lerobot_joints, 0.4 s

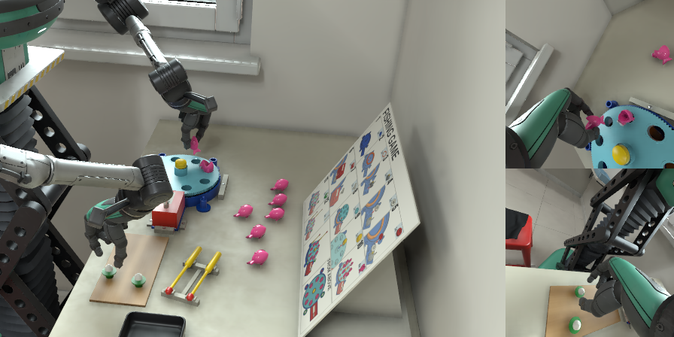R joints 48 53 -88 100 -84 74 67, 253 -183 835, 1 1 -100, -89 46 0, 20, tips 15 22 125, 15 71 125, 6 44 74, -10 40 66, -21 39 60. L joints 20 42 -60 114 10 -112 117, 316 226 864, -14 6 -99, -42 -91 1, 12, tips 16 -26 124, 15 -61 125, 7 -45 63, -10 -43 56, -22 -42 51. Torso joints 397. Base. Camera 597 -1025 1549, -9 86 -51, 99 14 5
{"right_j1.pos": 48.3, "right_j2.pos": 53.2, "right_j3.pos": -88.0, "right_j4.pos": 99.6, "right_j5.pos": -84.4, "right_j6.pos": 73.9, "right_j7.pos": 66.9, "right_grip.pos": 21, "right_thumb_x.pos": 15.1, "right_thumb_y.pos": 22.2, "right_thumb_z.pos": 124.7, "right_index_x.pos": 15.3, "right_index_y.pos": 71.0, "right_index_z.pos": 125.5, "right_middle_x.pos": 6.1, "right_middle_y.pos": 43.9, "right_middle_z.pos": 74.1, "right_ring_x.pos": -10.0, "right_ring_y.pos": 40.1, "right_ring_z.pos": 66.1, "right_little_x.pos": -21.5, "right_little_y.pos": 38.7, "right_little_z.pos": 59.9, "left_j1.pos": 19.8, "left_j2.pos": 42.1, "left_j3.pos": -59.9, "left_j4.pos": 113.9, "left_j5.pos": 9.8, "left_j6.pos": -112.4, "left_j7.pos": 116.9, "left_grip.pos": 13, "left_thumb_x.pos": 15.7, "left_thumb_y.pos": -26.3, "left_thumb_z.pos": 123.9, "left_index_x.pos": 15.4, "left_index_y.pos": -61.4, "left_index_z.pos": 125.0, "left_middle_x.pos": 6.8, "left_middle_y.pos": -45.4, "left_middle_z.pos": 62.5, "left_ring_x.pos": -10.0, "left_ring_y.pos": -42.9, "left_ring_z.pos": 56.0, "left_little_x.pos": -21.7, "left_little_y.pos": -41.5, "left_little_z.pos": 51.1, "t1.pos": 396.6, "forward.pos": 0.0, "left.pos": 0.0, "turn_left.pos": 0.0}

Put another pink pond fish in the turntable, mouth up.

{"right_j1.pos": 48.2, "right_j2.pos": 53.1, "right_j3.pos": -88.0, "right_j4.pos": 99.4, "right_j5.pos": -84.4, "right_j6.pos": 73.8, "right_j7.pos": 66.8, "right_grip.pos": 21, "right_thumb_x.pos": 15.1, "right_thumb_y.pos": 22.4, "right_thumb_z.pos": 124.7, "right_index_x.pos": 15.0, "right_index_y.pos": 71.2, "right_index_z.pos": 125.5, "right_middle_x.pos": 6.1, "right_middle_y.pos": 43.9, "right_middle_z.pos": 74.2, "right_ring_x.pos": -10.0, "right_ring_y.pos": 40.2, "right_ring_z.pos": 66.3, "right_little_x.pos": -21.2, "right_little_y.pos": 38.7, "right_little_z.pos": 60.0, "left_j1.pos": 22.7, "left_j2.pos": 39.9, "left_j3.pos": -62.9, "left_j4.pos": 109.4, "left_j5.pos": 12.0, "left_j6.pos": -114.8, "left_j7.pos": 122.1, "left_grip.pos": 0, "left_thumb_x.pos": 16.4, "left_thumb_y.pos": -36.0, "left_thumb_z.pos": 122.1, "left_index_x.pos": 16.9, "left_index_y.pos": -51.4, "left_index_z.pos": 122.2, "left_middle_x.pos": 6.7, "left_middle_y.pos": -45.1, "left_middle_z.pos": 63.1, "left_ring_x.pos": -10.3, "left_ring_y.pos": -42.4, "left_ring_z.pos": 56.3, "left_little_x.pos": -21.1, "left_little_y.pos": -40.8, "left_little_z.pos": 51.3, "t1.pos": 397.5, "forward.pos": 0.0, "left.pos": 0.0, "turn_left.pos": 0.0}
